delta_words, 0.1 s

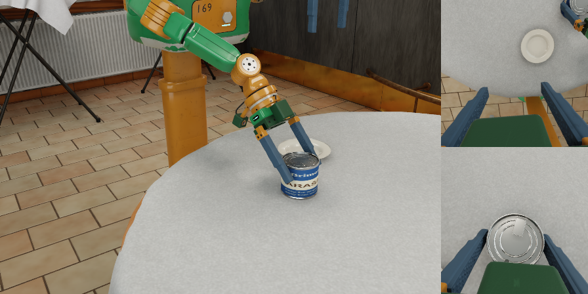R 144 392 741, 45 76 -47, -72 -1 -69, 80. L 236 158 990, 0 100 0, -85 0 -53, 80. Camera 1198, -2 42 91, 100 4 0

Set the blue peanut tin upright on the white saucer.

R right 0 tipaway 0 L right 0
